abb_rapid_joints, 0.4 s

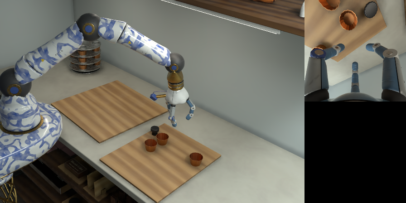R joints 30 48 -16 72 19 55 -70, 539 -373 121, 15 -4 -99, 93 34 13, 61, tips 0 -38 146, 33 19 147, -33 19 146. Torso joints 572. Base. Camera -432 -1159 917, 62 60 -50, 71 -70 4
MoveAbsJ [30.4,48.0,-15.7,71.9,19.2,54.5,-70.2], vmax, fine, tool0;
g_MoveTo 60.8;
Set_thumb [0.0,-38.4,146.4];
Set_index [33.4,19.3,146.5];
Set_middle [-33.3,18.8,146.1];
Set_torso [572.3];
Set_base [0.0,0.0,0.0];

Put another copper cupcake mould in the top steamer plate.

MoveAbsJ [40.4,57.1,-16.6,59.9,21.4,57.5,-68.6], vmax, fine, tool0;
g_MoveTo 60.6;
Set_thumb [0.0,-38.3,146.4];
Set_index [33.0,18.5,146.4];
Set_middle [-33.4,19.0,146.0];
Set_base [0.0,-0.2,0.0];
